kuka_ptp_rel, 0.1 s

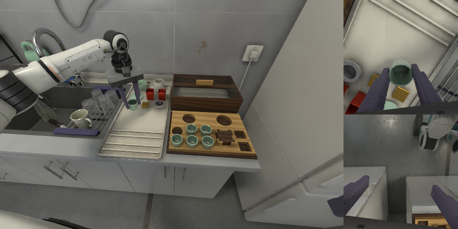R joints 6 109 19 135 121 -93 48, 270 -320 1000, 0 0 -100, 0 100 0, 128. L joints 85 41 -76 71 -98 98 -104, 568 304 889, 2 0 -100, -73 68 -1, 45. Torso joints 300. Base. Camera 150 19 1273, 70 17 -69, 23 -97 0

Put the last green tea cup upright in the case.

R: PTP_REL {A1 0.04, A2 -0.05, A3 -0.03, A4 0.01, A5 -0.02, A6 -0.03, A7 0.00}
L: PTP_REL {A1 -0.10, A2 -1.67, A3 -0.03, A4 2.13, A5 0.12, A6 0.41, A7 4.75}
L: GRIP(34.7)
